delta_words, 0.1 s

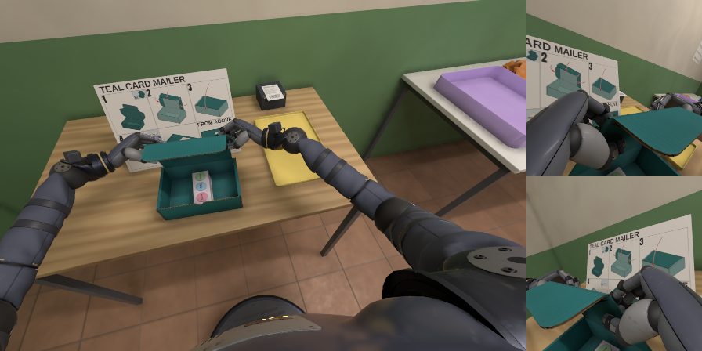R -131 454 452, -86 43 -28, -44 -32 84, 3, tips 16 36 123, 22 55 124, 4 53 124, -12 52 121, -28 54 109. L -283 455 420, 90 44 9, -6 31 -95, 5, tips 16 -37 122, 21 -58 124, 5 -56 124, -12 -54 121, -28 -58 109. Base. Head -15 54. Camera 1413, 0 80 59, 100 0 0

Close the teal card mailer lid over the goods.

R right 5 down 12 near 18 tipaway 11 tipleft 2 close 3t500518493i498484494m501495498r500498500l500496500 L right 4 down 12 near 19 tipaway 11 tipleft 2 close 5t500486496i500513496m500509497r500502499l501503500 B500500500
